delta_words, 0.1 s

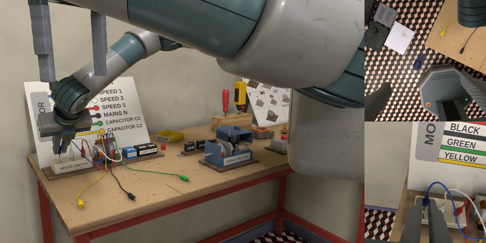R -366 290 900, -39 71 59, 83 0 55, 12. L -192 41 580, 0 100 0, 38 0 92, 128. Base. Camera 1174, 0 22 97, 100 0 0

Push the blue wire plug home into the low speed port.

R down 3 close 12 L right 0 tipaway 0 B500500500
